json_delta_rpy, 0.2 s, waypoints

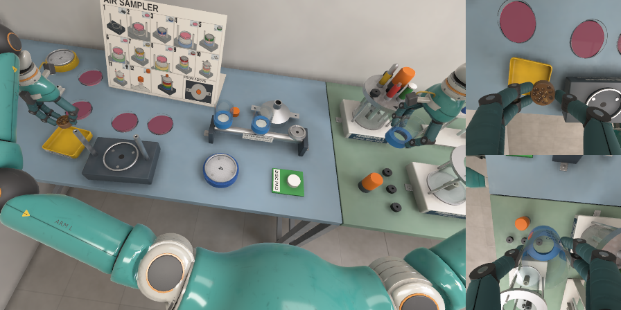R 480 -314 202, 1 -1 -100, 99 11 1, 50, tips 0 -34 145, 12 34 146, -12 32 146. L 453 618 118, 0 0 -100, 0 -100 0, 32, tips 0 26 145, 12 -24 146, -12 -24 146. Base. Camera 73 134 658, 52 -1 -86, 10 -99 7

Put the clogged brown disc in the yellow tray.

{"right": {"position": {"x": 0.0, "y": -0.1, "z": 0.0}, "grip": 0.28, "thumb": {"thumb_x": 0.0, "thumb_y": 24.6, "thumb_z": -8.0}, "index": {"index_x": 0.0, "index_y": -18.0, "index_z": -4.1}, "middle": {"middle_x": 0.0, "middle_y": -17.2, "middle_z": -4.0}}, "left": {"position": {"x": -11.4, "y": 20.3, "z": -11.2}, "rotation": {"roll": 0.3, "pitch": 0.1, "yaw": 0.0}, "grip": 0.14, "thumb": {"thumb_x": 0.0, "thumb_y": -9.2, "thumb_z": -2.4}, "index": {"index_x": 0.0, "index_y": 6.8, "index_z": -1.6}, "middle": {"middle_x": 0.0, "middle_y": 8.6, "middle_z": -2.1}}}
